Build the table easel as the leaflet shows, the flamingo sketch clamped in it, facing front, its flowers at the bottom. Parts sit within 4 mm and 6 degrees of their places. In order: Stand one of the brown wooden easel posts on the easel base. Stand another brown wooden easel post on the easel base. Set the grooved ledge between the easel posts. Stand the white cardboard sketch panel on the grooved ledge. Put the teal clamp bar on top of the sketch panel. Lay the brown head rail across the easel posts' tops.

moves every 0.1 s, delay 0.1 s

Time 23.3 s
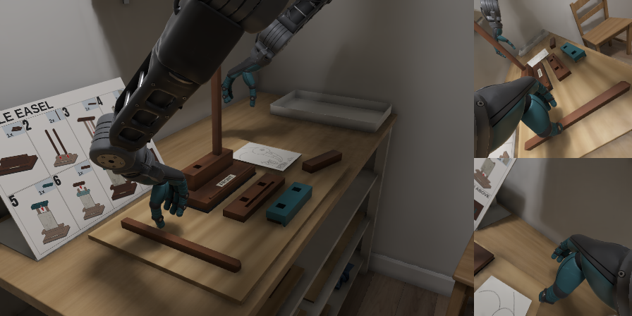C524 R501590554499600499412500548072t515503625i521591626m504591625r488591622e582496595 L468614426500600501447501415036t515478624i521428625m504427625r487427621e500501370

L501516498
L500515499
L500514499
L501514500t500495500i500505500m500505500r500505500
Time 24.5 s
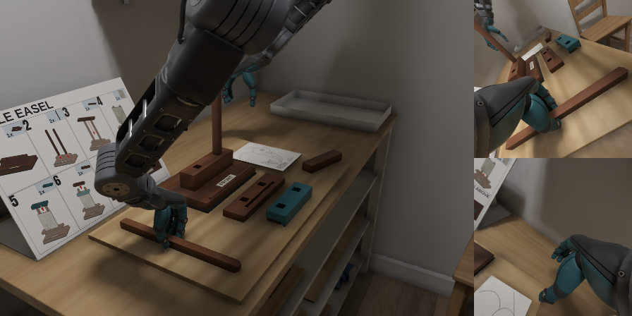C524 R501590554499600499412500548072t515503625i521591626m504591625r488591622e582496595 L468626426501600500447501415015t515470625i521440626m504440626r487438621e499508379

L500500499t501493498i500505498m500502499r500508500
Lt502484495i499509496m501503497
Lt502478493i499511496m501504498r501503499
Lm500504498r501503499
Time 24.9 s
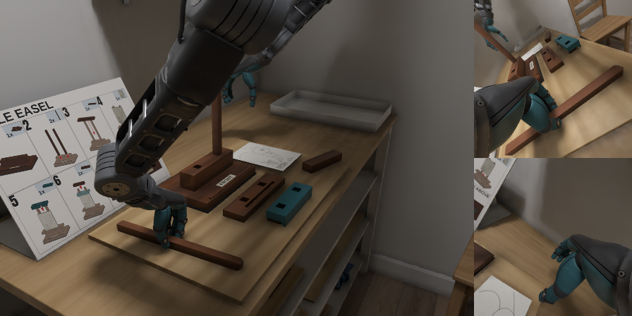C524 R501590554499600499412500548072t515503625i521591626m504591625r488591622e582496595 L468626425501600500447500415013t516469624i520441625m504441625r487443622e499508378

L500490500500499499500i500512496
L499473500500498497500r500503499e503487482
L499458501502495493500t500481493i500513495
L499448504505490486500
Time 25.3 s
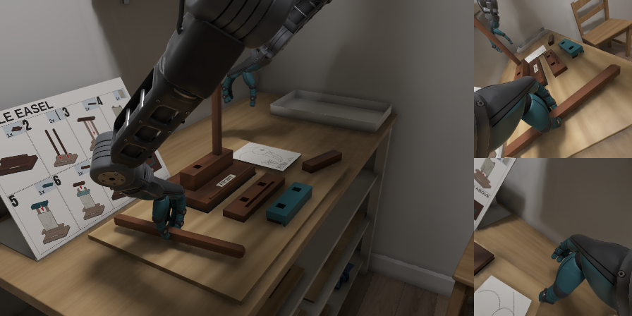C524 R501590554499600499412500548072t515503625i521591626m504591625r488591622e582496595 L468615425506600501451504413013t516468624i521440626m504441625r487443622e500503372

L499449510506487480500
L500458518507485477500
L501468524507483476500
L501474526507483476500
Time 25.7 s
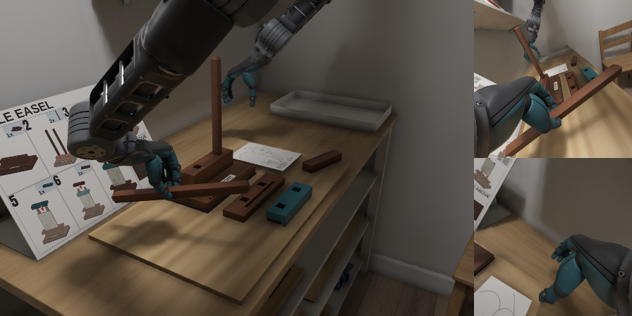C524 R501590554499600499412500548072t515503625i521591626m504591625r488591622e582496595 L470597432535593514476523406013t516469624i522441625m504441625r487443622e498499368

L502478527507483476500
L503482527507483476500
L503483526507483476500
L503483526507483477500
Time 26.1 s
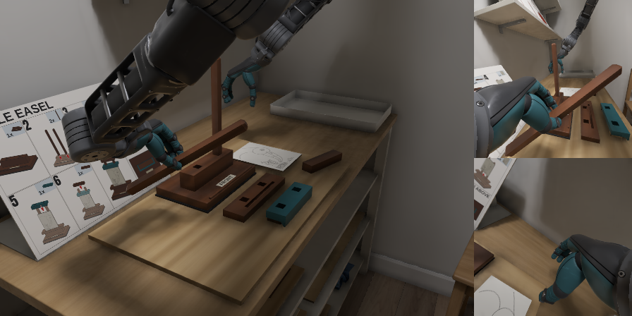C524 R501590554499600499412500548072t515503625i521591626m504591625r488591622e582496595 L471587445559573534511534407013t516469624i522441625m504441625r487443622e499503372

L504483526507484477500
L504483525507484476500t499480493i499512496r501504498
L504483526507483477500e519511507
L505483527506483477500
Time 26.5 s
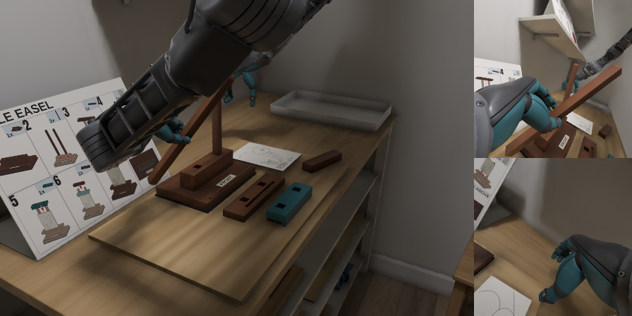C524 R501590554499600499412500548072t515503625i521591626m504591625r488591622e582496595 L473578457569546556545533417013t516469624i521441626m504441625r488443622e505508376

L507485527506483477500
L506487528507483477500
L507493528507484478500
L506502527506486480500
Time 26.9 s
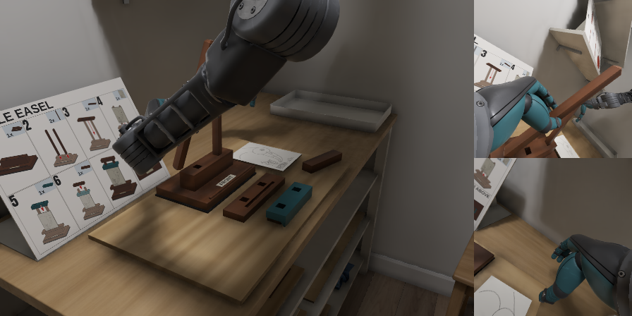C524 R501590554499600499412500548072t515503625i521591626m504591625r488591622e582496595 L476572470564516575573519434013t516469624i521441626m504441625r488443621e515512379

L505509522504488484500
L504512517503491488500
L503510511502494492500m501503499r500503499
L502505506501497496500
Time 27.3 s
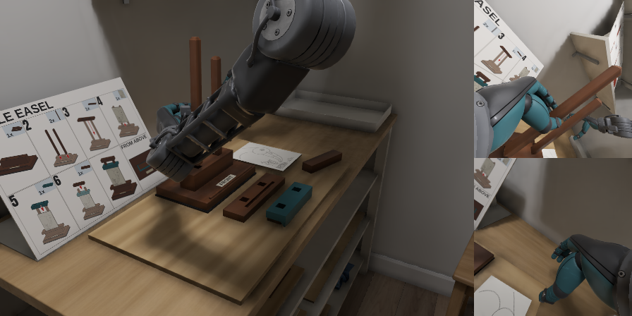C524 R501590554499600499412500548072t515503625i521591626m504591625r488591622e582496595 L477575479554500584584506446013t516469624i521441626m504441625r488443622e520516386

hold
L500500500
L500500501500500500500
hold
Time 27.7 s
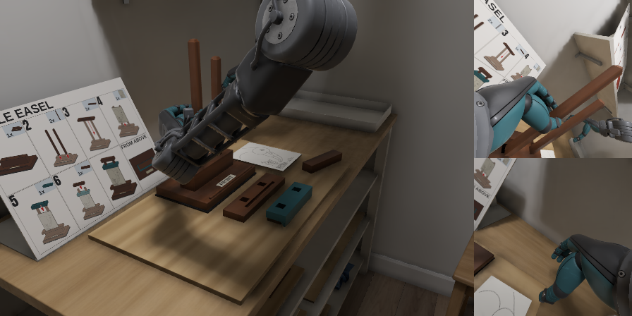C524 R501590554499600499412500548072t515503625i521591626m504591625r488591622e582496595 L478575479553500584584505447013t516469624i521441626m505441625r487443622e521516386

hold
L498500500501499501500
L497501501502498501500
L497501502502499502500
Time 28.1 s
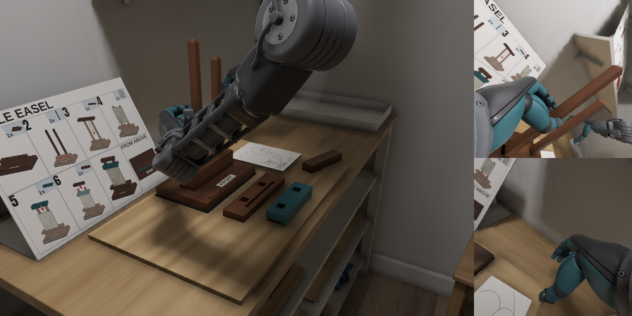C524 R501590554499600499412500548072t515503625i521591626m504591625r488591622e582496595 L477576480552499585585507448013t516469624i521441626m505441625r487443622e521517388

L498501502501499502500
L498504501t498481493r501504498
L500507500
L500508500
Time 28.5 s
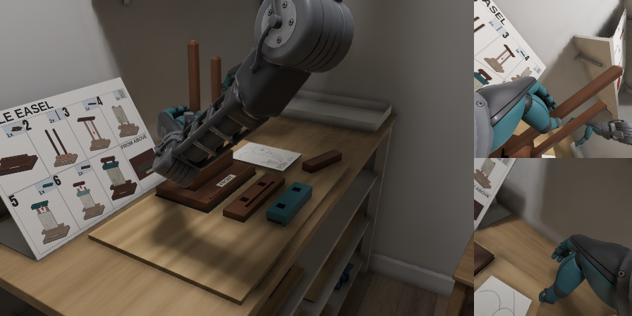C524 R501590554499600499412500548072t515503625i521591626m504591625r488591622e582496595 L476577480551499586585509449013t515469624i521441626m505441625r488442622e520518390

L500507500
L500504500
L500502500
hold
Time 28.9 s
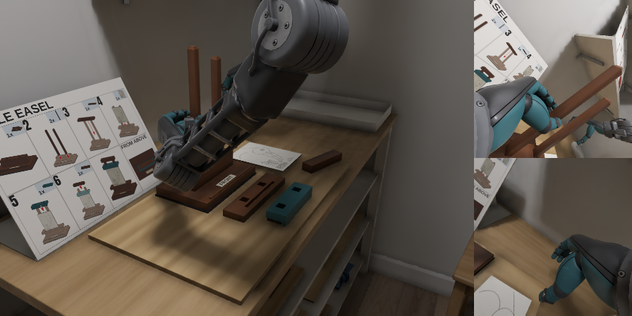C524 R501590554499600499412500548072t515503625i521591626m504591625r488591622e582496595 L476579480552499586585509449013t515469624i521441626m505441625r488443621e519519391

hold
L500509500
L500518500
L499518501
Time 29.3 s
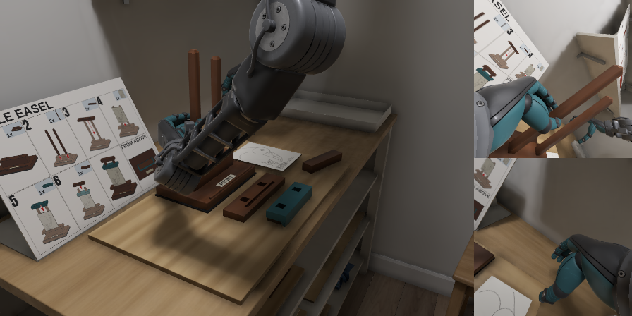C524 R501590554499600499412500548072t515503625i521591626m504591625r488591622e582496595 L476583480552499586585509449013t515469624i521441626m505441625r488443621e518520394

L499514500t499481494m500502500
L500511499
L500508500
L500505500
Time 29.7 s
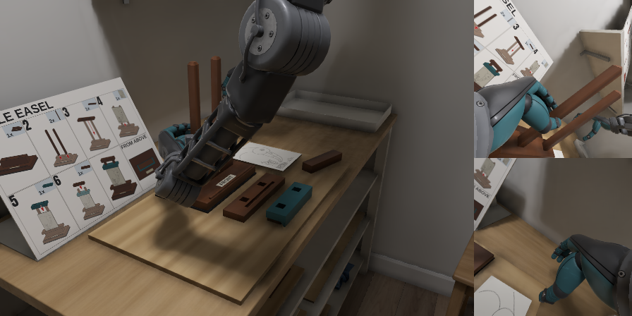C524 R501590554499600499412500548072t515503625i521591626m504591625r488591622e582496595 L476588480552499586585509449013t515469624i521441626m505441626r488443621e515522399

Lt499485495i499509497r500503499
Lt499495499i500503499m500501500r500501500
Lt500501500i500499500m500499500r500499500
Lt499503500i500497500m500497500r500497500
Lt499505500i500495500m500495500r500495500
